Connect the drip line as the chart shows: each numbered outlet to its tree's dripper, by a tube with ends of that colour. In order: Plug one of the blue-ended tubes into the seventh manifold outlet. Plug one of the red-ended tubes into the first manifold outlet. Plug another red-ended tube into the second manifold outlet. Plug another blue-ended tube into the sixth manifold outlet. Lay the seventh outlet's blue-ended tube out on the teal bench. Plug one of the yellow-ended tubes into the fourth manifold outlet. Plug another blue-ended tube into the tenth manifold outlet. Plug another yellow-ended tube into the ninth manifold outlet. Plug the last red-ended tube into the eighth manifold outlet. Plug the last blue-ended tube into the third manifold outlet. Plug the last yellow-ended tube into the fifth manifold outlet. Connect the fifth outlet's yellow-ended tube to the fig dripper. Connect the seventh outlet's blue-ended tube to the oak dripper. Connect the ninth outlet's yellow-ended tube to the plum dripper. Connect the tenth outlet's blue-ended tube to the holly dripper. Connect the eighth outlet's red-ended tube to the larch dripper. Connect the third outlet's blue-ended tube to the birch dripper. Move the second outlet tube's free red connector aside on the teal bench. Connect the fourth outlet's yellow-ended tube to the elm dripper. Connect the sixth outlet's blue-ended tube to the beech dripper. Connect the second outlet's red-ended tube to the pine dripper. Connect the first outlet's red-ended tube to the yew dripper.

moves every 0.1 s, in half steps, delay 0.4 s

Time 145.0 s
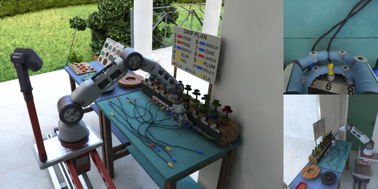C527 R562721574512597480451524584000t519488632i518501631m482510631r482489632e485603558

R499498498
hold
R499500498
hold
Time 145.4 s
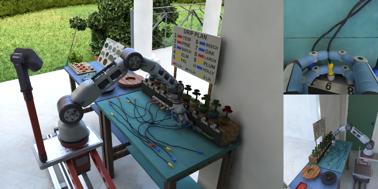C527 R562721574512597479451525584000t519488632i518501631m482510631r482489632e485603559

hold
Rt500516488i500479483m500477483r500524482
Rt500507494i500493492m500488491r500513491
Rt500497498i500511498m500503497r500498497
Rt500493500i500517500m500508499r500493499
Rt500491500i500518501m500509499r500492499
Rt500495501i500511502m500508501r500493501
Ri500504501m500503501r500497501
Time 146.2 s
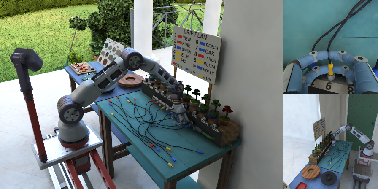C527 R562721574513597479451525584000t519488631i518503630m482510631r482489632e485602558

Ri500499500
R497492500i500499500m500499500r500501500
R496480498
R486464501501498502500
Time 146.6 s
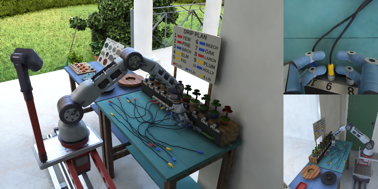C527 R562721573513597479452525584023t519481631i518520631m482519630r482481631e485602558

R470448507501492502500
R449454522504482502500
R432478543506472505500
R422498555506466505500
